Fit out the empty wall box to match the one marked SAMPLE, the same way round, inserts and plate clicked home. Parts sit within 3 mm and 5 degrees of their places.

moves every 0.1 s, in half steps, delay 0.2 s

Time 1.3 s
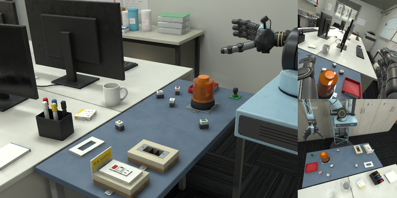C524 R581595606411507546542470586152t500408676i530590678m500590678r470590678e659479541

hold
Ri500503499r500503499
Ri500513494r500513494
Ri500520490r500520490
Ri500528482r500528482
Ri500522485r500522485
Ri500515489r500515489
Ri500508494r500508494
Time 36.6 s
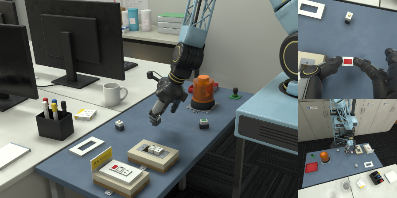C524 R499649533463589525549496587022t500477675i530599675m500522677r470595677e560481545

R473496396499508499500
R479506419500508500500
R485516445e449528491
R490518472497502500500e469528507
R495514490e485520511
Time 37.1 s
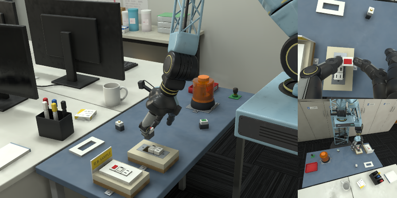C524 R493648508465589528556496583022t500477675i530599675m500522677r470594677e543484534

R501508499
hold
hold
hold
R497502497
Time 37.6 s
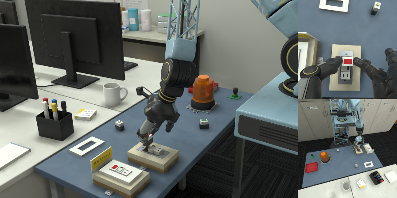C524 R492651506465590527556497583022t500477675i530599675m500522677r470594677e541486536

R496504499501500501500
R496508499
R499510499
R501514499
R500518500
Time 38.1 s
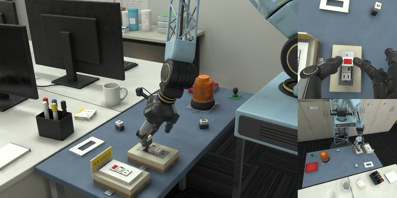C524 R491652506464589528556497583022t500477675i530599675m500522677r470594677e539488536

R500518500500502500500
R500514500
R501508499
R500506500
R500504500
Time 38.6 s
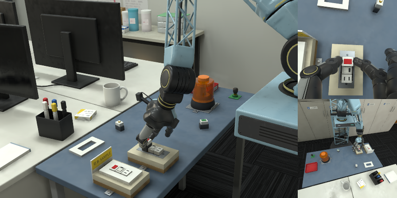C524 R491656506465589528557496582022t500477675i530599675m500522677r470594677e536493538

hold
hold
hold
R500502500
R500504500
R500508500
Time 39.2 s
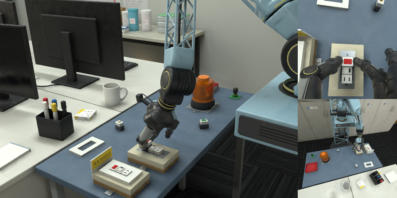C524 R491657506465589528557497582022t500477675i530599675m500522677r470594677e535493539

R500512500t500514495m500479492
R500512500t500505499m500493498
Rt500499500m500500501
R500502500m500501500
Rt500499500
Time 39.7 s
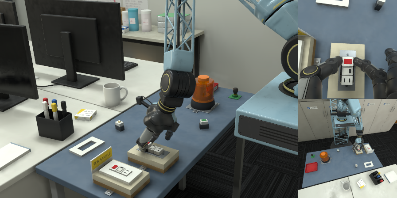C524 R491659506465589528557496582023t500476676i530599675m500523678r470594677e533496540

R500494500m500500499
R500484500t500497499m500502499
R500478497t500496499m500503499
R497478494
R489486482t500497500i500507496m500501500r500509496
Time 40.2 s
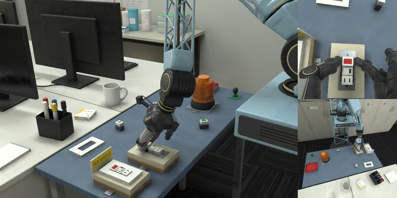C524 R491657506465589528557497582028t500474675i530599675m500526677r470594677e535493538

R482494470t500498501i500514491m500500501r500517491
R482500472i500514491m500500501r500518489
R488504484i500514490r500515490
R495512493i500513490r500513490
R499520499i500511491r500512491
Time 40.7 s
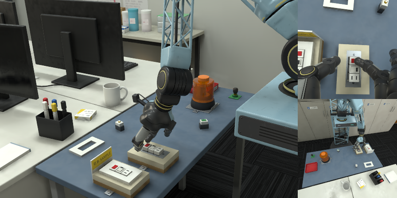C524 R488655500465589528557496582034t500470676i530612667m500528678r470610668e532492534

R500518500m500501501
R500520500
Rr500501499
Rm500503503
Rm500503504
